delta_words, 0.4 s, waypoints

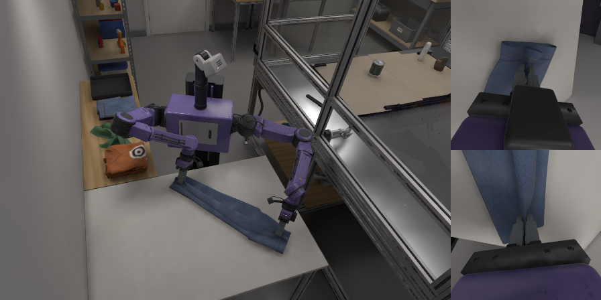R -131 1297 1074, -18 91 -38, -39 -42 -82, 7. L 345 1293 791, -22 85 -48, -36 -53 -77, 8. Base. Camera 1329, 5 70 71, 100 -7 0

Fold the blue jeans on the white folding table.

R right 2 up 4 away 6 tipaway 0 open 19 L right 3 up 2 away 7 open 18 B500500500
